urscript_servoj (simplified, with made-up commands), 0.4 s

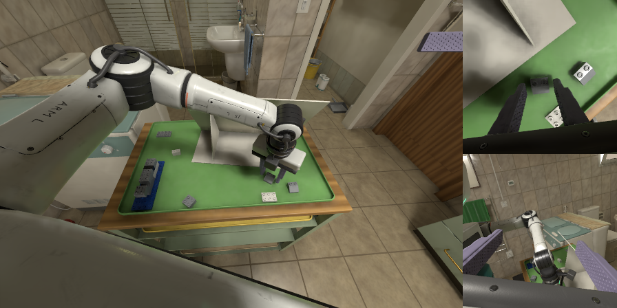R joints 56 51 -11 88 -40 89 -24, 435 -207 448, -3 100 -7, 94 1 -34, 128. L joints 95 7 -106 91 -95 70 67, 457 -37 40, 16 -5 -99, -31 -95 0, 48. Torso joints 392. Base. Head 15 50. Camera 144 20 496, 62 17 -77, 26 -97 0
right: servoj([0.9724, 0.8819, -0.1949, 1.5395, -0.7026, 1.5447, -0.4240])
right: rq_move(0)
left: servoj([1.6493, 0.1254, -1.8549, 1.5912, -1.6598, 1.2276, 1.1759])
left: rq_move(160)
set_torso([0.392])
set_base([0.000, 0.000, 0.0000])
set_head([0.2624, 0.8738])

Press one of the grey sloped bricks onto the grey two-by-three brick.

right: servoj([0.9633, 0.8826, -0.1927, 1.5424, -0.7026, 1.5439, -0.4294])
left: servoj([1.6249, 0.1145, -1.8892, 1.5777, -1.6852, 1.1905, 1.1854])
set_torso([0.394])
set_base([0.000, 0.000, 0.0001])
